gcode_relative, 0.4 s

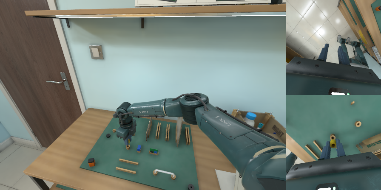R 560 -149 71, 0 -1 -100, 61 -79 1, 19. L 308 350 376, 0 0 -100, 0 -100 0, 31. Base. Head -24 30. Camera 112 -37 622, 79 -35 -50, -41 -91 0

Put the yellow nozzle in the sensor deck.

T1 G91 G1 X-32.9 Y-47.0 Z62.0 A0.4 B0.3 C9.1 S13.5
